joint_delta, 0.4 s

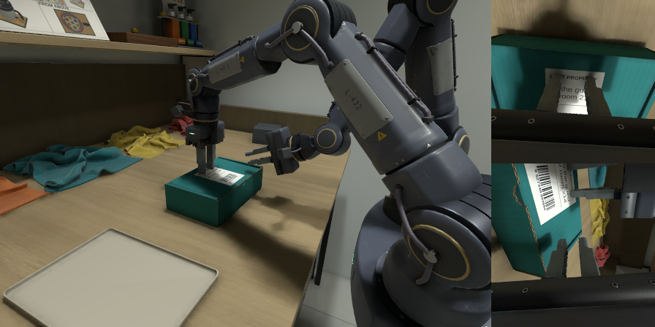R joints -63 42 -27 129 53 -48 -110, 482 -33 115, 92 -4 -39, 39 -1 92, 14. L joints -33 57 -25 61 1 71 18, 584 37 87, 0 0 -100, 2 -100 0, 30. Torso joints 451. Base. Camera 173 576 363, 44 -82 -36, -87 -49 4

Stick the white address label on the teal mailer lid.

R535329357488460761311500 L463447495610491451518500 B500500500
